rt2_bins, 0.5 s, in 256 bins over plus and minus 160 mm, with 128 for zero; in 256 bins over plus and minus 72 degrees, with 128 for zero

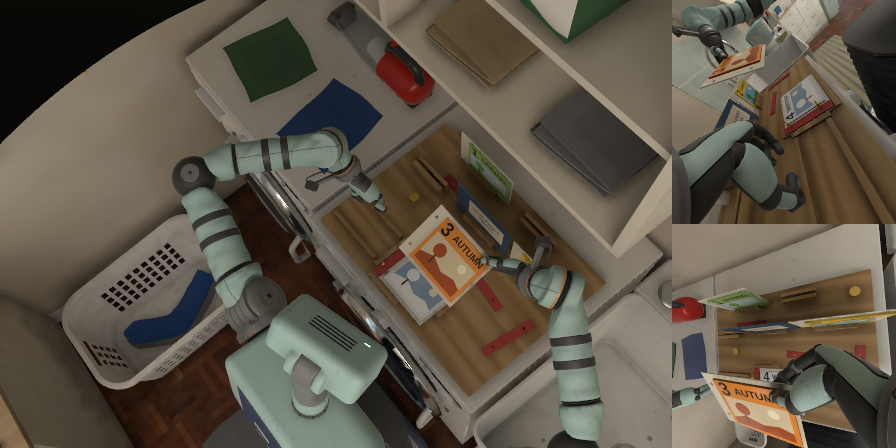R 518 29 1072, -46 85 -25, 43 -3 -90, 0, tips 13 32 104, 18 45 105, 4 45 105. L 442 326 944, 0 0 -100, -33 94 0, 17, tips 14 -19 91, 14 -61 92, 5 -36 62. Base. Camera 144 -268 2485, 13 36 -92, 78 -61 -13

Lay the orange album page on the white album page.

0 108 144 78 128 153 127 254 128 128 128 128 128 128 128 128 128 128 128 128 128 128 128 200 128 128 128 128 128 128 128 128 128 128 128 128
